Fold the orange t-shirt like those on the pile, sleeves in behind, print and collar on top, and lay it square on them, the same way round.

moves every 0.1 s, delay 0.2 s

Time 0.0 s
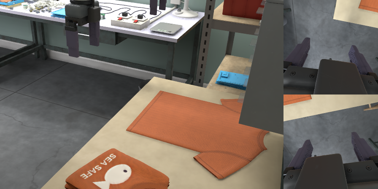C528 R463581461500600500460500409094e398533523 L521581587500600500460500409094e448534640

hold
B500495500
B502484500
B503469499
B504456499
B505448499
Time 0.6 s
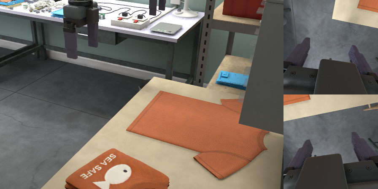C528 R462581455500600500460500409094e395533516 L519581581500600500459500409094e446534633

B506445499
B505448500
B504457500
B503470499
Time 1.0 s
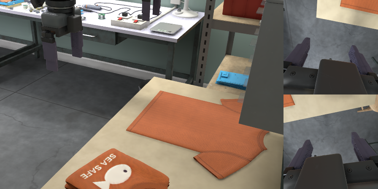C528 R453581432500600500459500409094e388533494 L511581557500600500459500409094e438534611

B502485499
hold
hold
hold
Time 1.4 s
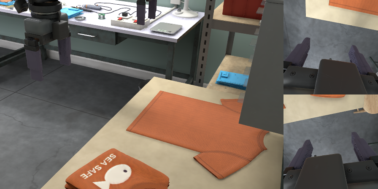C528 R450581423500600500459500409094e385533486 L508581548500600500459500409094e436534602

hold
hold
hold
R503500503500502500500 L501500500500497500500
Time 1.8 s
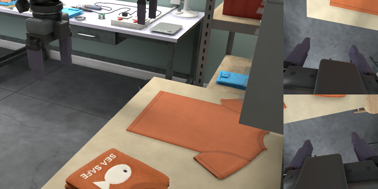C528 R451581424500600500459500409094e385533486 L508581549500600500459500409094e436534603

R506500505500505500496 L503500499500495500496
R508500507500507500500 L504500499500494500500
R509500508500508500494 L504500498500492500494
R510500510500509500500 L504500498500491500500
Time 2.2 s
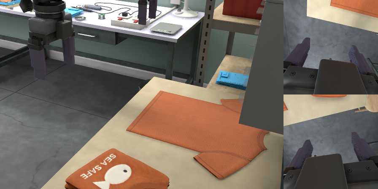C528 R452581426500600500455500411094e385533486 L509582549500600500464500407094e436534603

R511500510500509500500 L505499498500491500500
R512500511500510500497 L506500498500490500497
R513500512500511500493 L506500497500489500493
R514500513500512500500 L506500497500488500500
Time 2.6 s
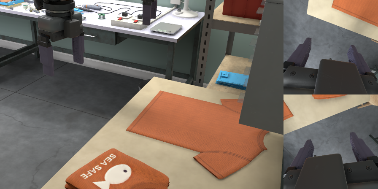C528 R457581430500600500443500418085e387533487 L511581548500600500477500403085e438533602

R514500513500513500496 L507500497500487500496
R515500514500513500500 L507500497500486500500
R516501515500514500496 L507499497500486499496
R517500516500515500500 L508500497500486499500
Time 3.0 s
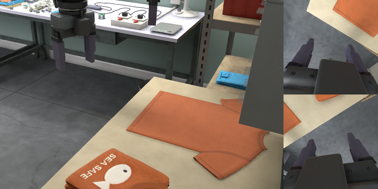C528 R463581436500600500428500431077e389532487 L514582547499600500496500400077e441532600

R517500516500515500496 L508501497500485500496
R517500516500515499500 L508499496500484500500
R517500517500515499496 L508499497500484500496
R518500517500515500500 L508500497500485500500
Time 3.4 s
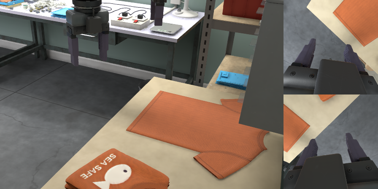C528 R472581444500600500412500452069e393531489 L518581545500600500523500403069e445529597

R519500516500516500496 L508500497500485500496
R518500517500516500500 L508500497500484500500
R517500518500515500496 L508500497500484500496
R517501517500515500500 L508500497500485500500
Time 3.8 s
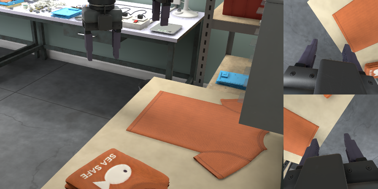C528 R480581451500600500403500474061e399529490 L522581544500600500545500411061e448527594

R517500515500515500496 L508500496500485500496
R517500515500515500500 L507500497500485500500
R517500515500514500496 L508499497500486499496
R516500515500513500500 L508500498500486499500
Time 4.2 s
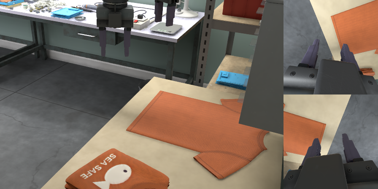C528 R486581457500600500400500495053e404526491 L525582542499600500563500422053e450524592

R515500514500513500497 L507500497500487500497
R514500513500512500500 L506500497500488500500
R513500513500511500500 L506500497500488500500
R512500511500511499500 L505500498500489500500
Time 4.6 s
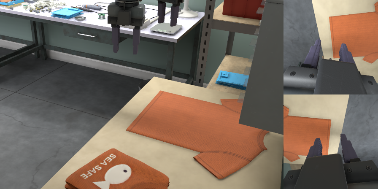C528 R493581464500600500401500516046e411522494 L528582541500600500578500437046e453521588

R511500510500510499496 L505500498500490500496
R509500509500509500500 L504500499500492500500
R509500509500508500500 L504500498500493500500
R508500508500507500500 L504500498500493500500
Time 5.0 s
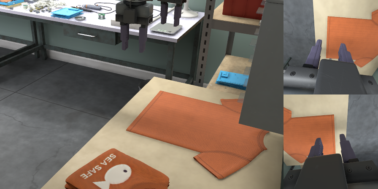C528 R499582469500600500405500531042e416519497 L530582540500600500587500451042e455518585

R506500506500505500500 L503499498500494500500
R504500503500503500500
R501501501500501500497 L501500500500499500497
R500500500500500500497 L500501501500500500497
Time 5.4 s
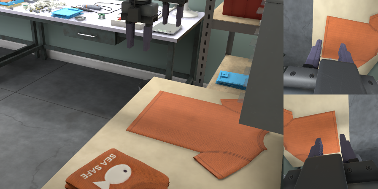C528 R502581472500600500408500540042e420516499 L532581540500600500591500459042e457516583

R500500500500500500497 L500500500
R500500500500500500497
L500500500500500500497
hold
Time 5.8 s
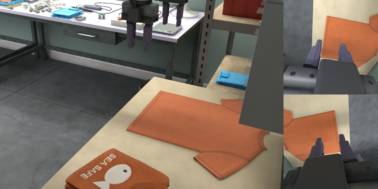C528 R502582472500600500409500541039e420515499 L532582540500600500591500459041e457516583

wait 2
R500501500 L500501500
R500504500e499505500 L500504500e500505501
R500508500e499510500 L500508500e500510501
R499513500e500514500 L500513500e500514500
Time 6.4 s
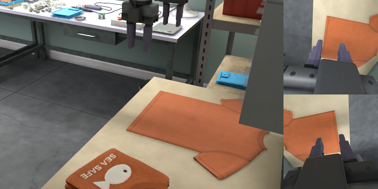C528 R502582472500600500409500541039e420515499 L532582540500600500591500459039e457516583

R500516500e500517500 L500516500e500517500
R500520500e500519500 L500520500e500519500
R500524500e501519501 L500524500e500519499
R500526500e501519501 L500525500e500519498
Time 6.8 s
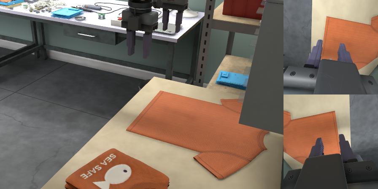C528 R502588472500600500409500541039e420521499 L532588540500600500591500459039e457522583

R500522500e500520500 L500522500e500520499
R500519500e500521500 L500519500e500521500
R500521500e500521500 L500521500e500521500
R500520500e500521500 L500520500e500521501
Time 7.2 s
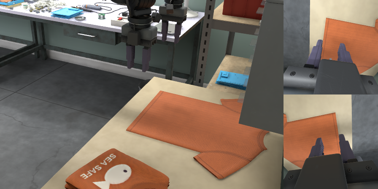C528 R502600472500600500409500541039e420532500 L532600540500600500591500459039e457533583

R500519500e500520500 L500519500e500521501
R500520500e500520500 L501521500e500520500
R500520500e500520500 L500520500e500520500
R500521500e500520500 L500520500e500520500
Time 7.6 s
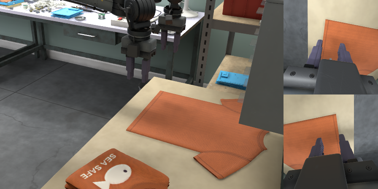C528 R502608472500600500409500541039e420539500 L532608540500600500591500459039e457540583

R500520500e500520500 L500520500e500520500
R500519500e500520500 L500519500e500520500
R500519500e500520500 L500519499e500520500
R500519500e500520500 L500519500e500520500
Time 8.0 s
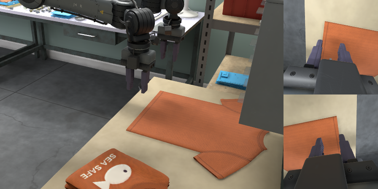C528 R502618472500600500409500541039e420550500 L532618540500600500591500459039e457551583

R500520500e500520500 L500520500e500520500
R500521500e500520500 L500521500e500520500
R500519500e500520500 L500519500e500520500
R500520500e500520500 L500520500e500520500
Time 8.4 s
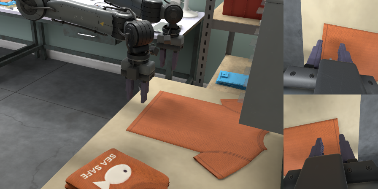C528 R502627472500600500409500541039e420559500 L532627540500600500591500459039e457560583

R500520500e500520500 L500520500e500520500
R500519500e499521500 L500519500e500520500
R500520500e500521500 L500520500e500520500
R500521500e500520500 L500521500e500521500
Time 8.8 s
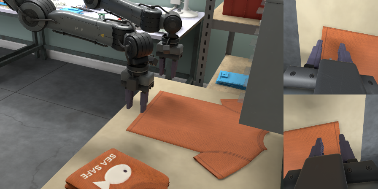C528 R502635472500600500409500541039e420566500 L532635540500600500591500459039e457567583

R500521501e500520500 L500521500e500521500
R500519500e500520500 L500520500e500521500
R500517500e499521499 L500517500e500521501
R500513500e499521498 L500513500e500521502
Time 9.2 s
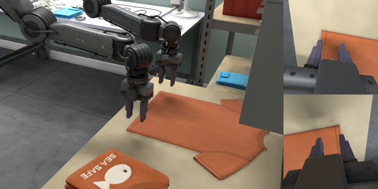C528 R502645472500600500409500541039e420577500 L532645540500600500591500459039e457578583

R500510500e499514499 L500509500e500514501
Re500505499 Le500505500
L501501500
hold
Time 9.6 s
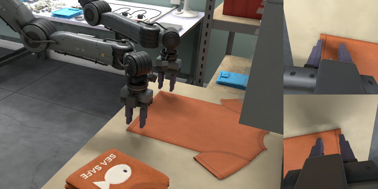C528 R502649472500600500409500541039e420583499 L531649540500600500591500459039e457584584

hold
R499502500
R500504500 L500503500
R500505499 L500505499
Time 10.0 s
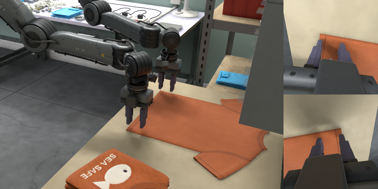C528 R502649472500600500409500541039e420583499 L532649540500600500591500459039e457584583

R500507499 L500507499
R500509499 L499508499
R500508500 L499508499500499499500
R500505500 L500506499
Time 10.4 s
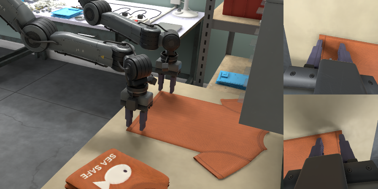C528 R502652472500600500409500541039e420583500 L532652539500600500591500459039e457584583

R500503500 L500503500500500500500
L501501500
hold
hold
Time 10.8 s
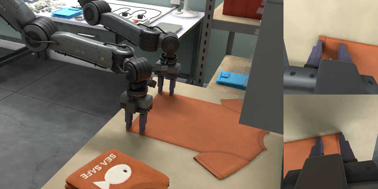C528 R502654472500600500409500541039e421583500 L532654539500600500592500460039e457583582

hold
R500501500 L499502500
R500502500 L499503500
R500503500 L500503500
R500503500 L500503500
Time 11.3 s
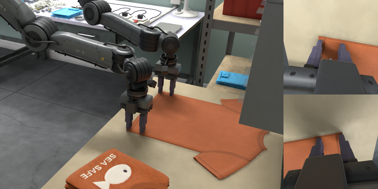C528 R502654472500600500409500541039e421583500 L532654539500600500592500460039e457583582

R500503500 L500503500
R499503500 L500503500
hold
R499503500
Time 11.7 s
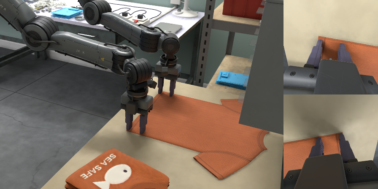C528 R502655472500600500409500541039e421582500 L532655539500600500592500460039e457583582

hold
R499503500500500500496 L499503500500500499496
L499502500
L499502500500500500500
R499502500
hold
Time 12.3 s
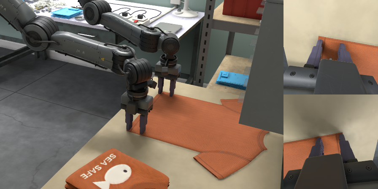C528 R502655472500600500409500541039e421582500 L532655539500600500592500460039e457583582

L499503501
R499503500500500500495 L499503501500500500495
hold
R498503500500500500497 L499503501500500500497
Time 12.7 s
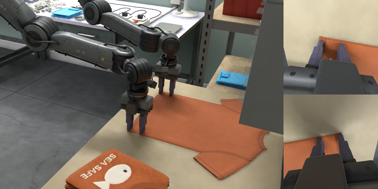C528 R502655471500600500409500541031e421582500 L532655539500600500592500460031e457583582

hold
R498503501500500500495 L499503501500500500495
hold
R498504500500500500496 L499503501500500499496
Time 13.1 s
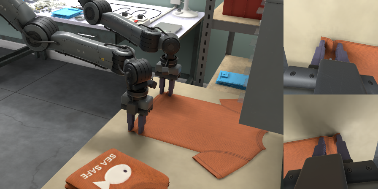C528 R502655471500600500409500541023e421582500 L532655539500600500592500460023e457583582

hold
R498503501499500501495 L498504501500500500495
hold
R498503500500500500496 L499503501501500500496
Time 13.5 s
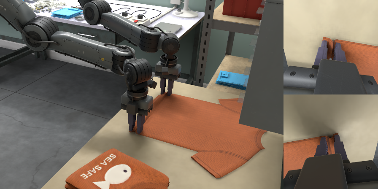C528 R502655471500600500409500541015e421582500 L532655539500600500592500460015e457583582

R498503500
R498503500500500500497 L499503501500500500497
hold
R498503501500500500497 L498503501500500500497
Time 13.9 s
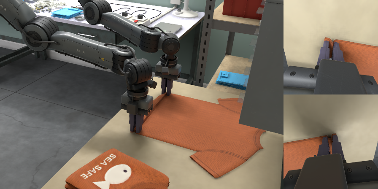C528 R502655471500600500409500541008e421582500 L532655539500600500592500460008e457583582

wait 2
R498504500
hold
R498503501500500501490 L499503501500500500490
hold
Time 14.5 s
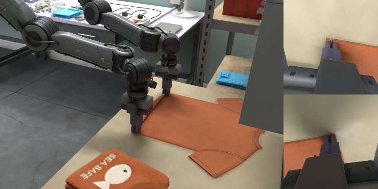C528 R502655471501600500409500541004e421582500 L532655539500600500592500460004e457583582

hold
L498503501
hold
R497504501
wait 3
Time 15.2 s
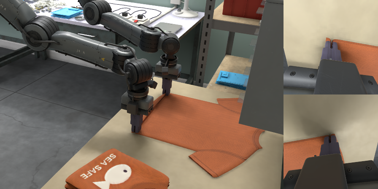C528 R502655471500600500409500541003e421582500 L532655539500600500592500460003e457583582

R496502501 L497501501
R495500502 L496499502
R494499502 L495498503
R494498502 L495497503501501500500
R493498502500499500500 L495497503
R492499503 L493499504500500500500
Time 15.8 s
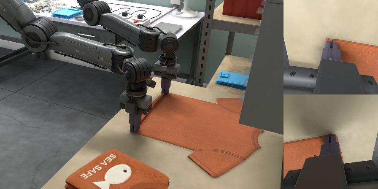C528 R501654472500600500409500541003e420583500 L531654540500600500592500460003e456585583

R491500504 L491501505
R490500504 L490501505
R489501504 L489500504
R488501505 L488501505
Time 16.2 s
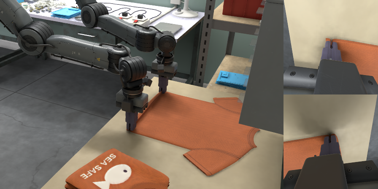C528 R498654473500600500408500540003e416587501 L528654541500600500591500459003e453588585

R486501506 L487501505
R486500507 L487501506
R486500506 L486500506
R486501506 L486500506
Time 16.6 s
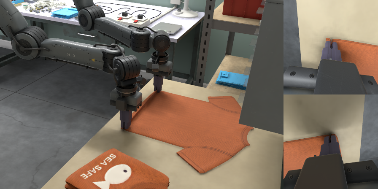C528 R492654476500600500408500540003e410592501 L523654543501600500591500459003e449592589

R486501506 L485501507
R485500506 L485501507
R486501506 L486501506
R487501506 L487501506
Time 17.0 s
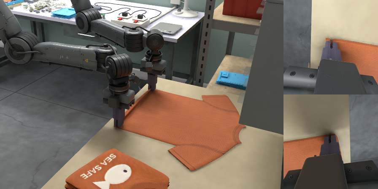C528 R486654478500600500408500540003e404596501 L516654546501600500591500459003e445596594

R488500505 L488500506
R488500505 L488500505
R489501504 L490501505
R491501504 L491501504
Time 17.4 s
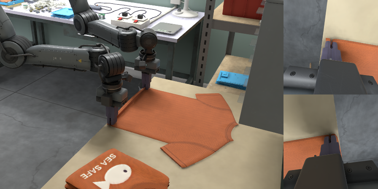C528 R480654481500600500408500540003e397599499 L510654549501600500591500459003e442599600

R494500503 L493500503
R495500502 L495500502
hold
hold
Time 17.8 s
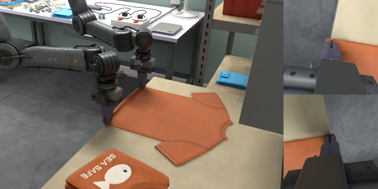C528 R476654483500600500408500540003e393601499 L506654550501600500591500459003e439601603

hold
hold
hold
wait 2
R500500500500500500510 L500500501500500500510
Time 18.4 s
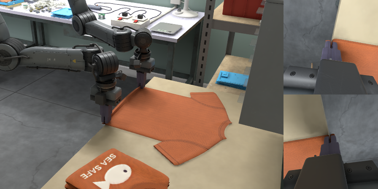C528 R476654483500600500408500540003e393601498 L506654551500600500591500459003e439601604

R500500500500500500516 L500500501500500500516
hold
R499499500500500500527 L499499500500500500524
hold
R499498500499501500511 L499499500500500501510
L499498501
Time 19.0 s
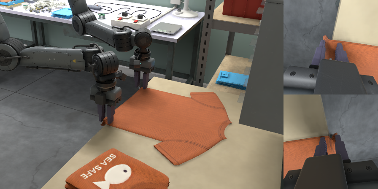C528 R475654483500600500408500540030e393601498 L506654551500600500591500459031e439601604

R500497500500500500500 L499496501500500500503
R500494500 L499494501
R499491500500500500504 L498491500500500500504
R499489500 L498489500
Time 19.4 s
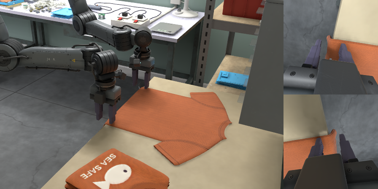C528 R475653483500600499409500541041e392601497 L505652551500600500591500459044e440601605

R499487501 L497489501500499500503
R500487501500497500500 L498492502499499498500
R500488500500494500500 L497496502498499495500
R501489500501490500500 L496499501497499491500
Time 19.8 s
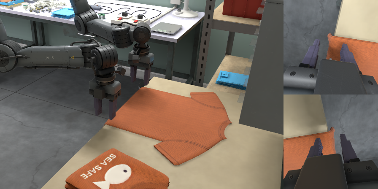C528 R475647483500600499408500540045e391600493 L504648551501600500592499460051e441601609

R501489500500487500500 L495500501496498488503
R503489501500486500500 L495500502495498486500
R504490501500485500497 L494500503495498486500
R506490502500485500500 L492499502495498486500
